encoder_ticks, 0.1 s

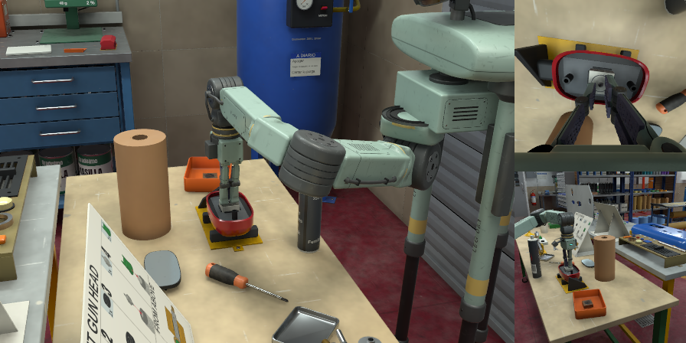R joints -41 104 77 119 71 94 90, 602 -149 98, 0 0 -100, -16 99 0, 15. Torso joints 621. Base. Camera 805 1086 690, -20 -90 -39, -98 21 1
1587,3237,2929,3404,2858,3114,3069,15,621,0,0,2048

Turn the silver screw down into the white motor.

1573,3275,2948,3407,2834,3077,2775,15,621,0,0,2048
